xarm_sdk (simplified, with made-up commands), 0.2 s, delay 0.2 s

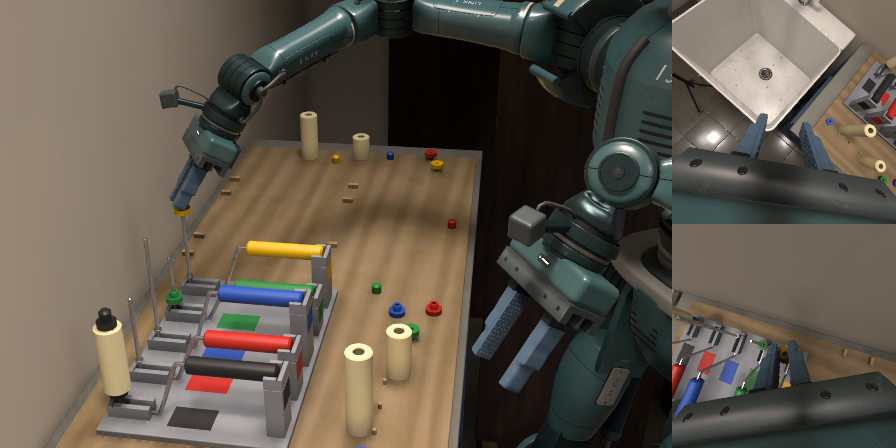R 664 -351 189, 55 -1 -84, 0 -100 1, 13. L 478 298 283, 54 0 -84, 0 -100 -1, 44. Base. Camera 852 896 807, -29 -83 -48, -94 34 -2
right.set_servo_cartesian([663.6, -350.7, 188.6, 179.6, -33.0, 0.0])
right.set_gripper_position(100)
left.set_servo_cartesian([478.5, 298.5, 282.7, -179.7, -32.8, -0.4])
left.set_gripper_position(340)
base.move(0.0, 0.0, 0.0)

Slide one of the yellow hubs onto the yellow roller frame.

right.set_servo_cartesian([662.7, -350.3, 123.4, 180.1, -32.7, -0.3])
right.set_gripper_position(0)
left.set_servo_cartesian([478.8, 298.3, 282.6, -179.7, -32.8, -0.4])
